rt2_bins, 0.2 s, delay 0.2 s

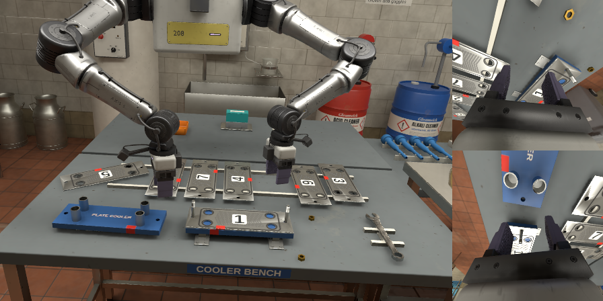R 488 -123 128, 0 -1 -100, -99 -15 0, 59. L 436 215 127, 1 -1 -100, 99 16 1, 59. Base. Camera 1358 -114 606, -91 17 -39, 16 99 5

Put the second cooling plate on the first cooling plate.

0 124 122 127 128 128 152 95 93 111 128 128 129 151 95 128 128 128
